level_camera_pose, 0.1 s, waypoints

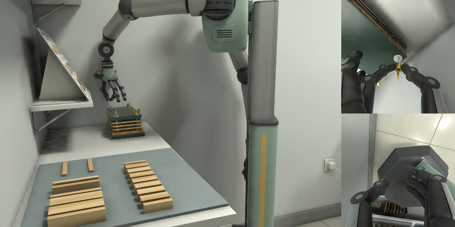R 422 724 1534, -1 100 0, 56 1 -83, 31, tips 0 -25 145, 23 23 146, 0 24 147, -23 23 146. L -309 221 1475, 1 100 0, -84 0 54, 8, tips 0 15 145, 23 -77 145, 0 -11 146, -23 -78 145. Base. Camera 1236, -1 21 98, 100 3 0
R605681633499600500556501417031t500500500i500500500m500500500r500500500 L423555619501600500416500554008t500500500i500500500m500500500r500500500 B500500500

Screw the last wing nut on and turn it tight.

R605681634498600501557502418030i500500501m500499500 L423556619500600500416500554001t500495498i500498499m500508497r500498499
